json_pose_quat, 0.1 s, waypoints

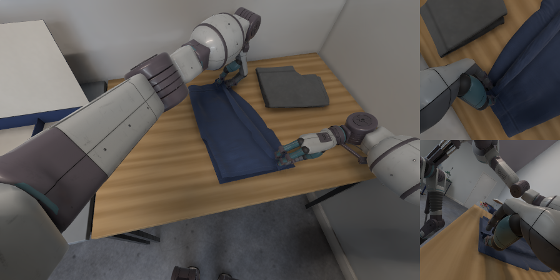R 514 -196 36, -23 57 -79, -27 74 62, 16, tips 21 39 154, 30 76 155, 6 76 154. L 862 71 45, -25 66 -71, -27 66 70, 12, tips 22 -41 153, 30 -74 154, 5 -74 154. Base. Head 10 58. Camera 184 12 646, 52 9 -85, 17 -98 0
{"right": {"position": [0.514, -0.196, 0.036], "rotation": [0.065, 0.170, -0.930, -0.319], "gripper": 0.016, "thumb": [0.021, 0.039, 0.154], "index": [0.030, 0.076, 0.155], "middle": [0.006, 0.076, 0.154]}, "left": {"position": [0.862, 0.071, 0.045], "rotation": [0.067, 0.175, -0.908, -0.375], "gripper": 0.012, "thumb": [0.022, -0.041, 0.153], "index": [0.030, -0.074, 0.154], "middle": [0.005, -0.074, 0.154]}, "base": [0.000, 0.000, 0.000], "head": [0.175, 1.020]}

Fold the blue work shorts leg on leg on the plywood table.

{"right": {"position": [0.515, -0.197, 0.038], "rotation": [0.066, 0.170, -0.932, -0.314], "gripper": 0.030, "thumb": [0.021, 0.033, 0.153], "index": [0.030, 0.083, 0.154], "middle": [0.006, 0.083, 0.154]}, "left": {"position": [0.862, 0.070, 0.047], "rotation": [0.067, 0.177, -0.909, -0.372], "gripper": 0.030, "thumb": [0.022, -0.033, 0.153], "index": [0.030, -0.084, 0.154], "middle": [0.005, -0.083, 0.154]}, "head": [0.159, 1.022]}
